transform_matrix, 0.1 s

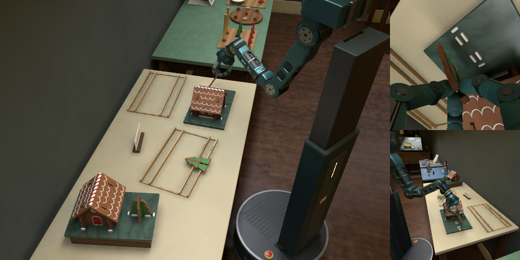R 570 30 149, 27 21 -94, -83 55 -12, 5, tips 0 -10 149, 12 7 150, -8 5 149. Base. Camera -665 1169 1284, 58 -46 -68, -62 -78 0
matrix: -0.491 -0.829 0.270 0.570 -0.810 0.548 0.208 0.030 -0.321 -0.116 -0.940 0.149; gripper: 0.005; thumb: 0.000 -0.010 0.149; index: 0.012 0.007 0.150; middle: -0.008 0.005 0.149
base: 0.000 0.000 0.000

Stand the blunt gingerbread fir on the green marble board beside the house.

matrix: -0.357 -0.882 0.309 0.552 -0.878 0.430 0.211 0.017 -0.319 -0.196 -0.927 0.132; gripper: 0.000; thumb: 0.000 -0.007 0.148; index: 0.003 0.002 0.146; middle: -0.003 0.002 0.146
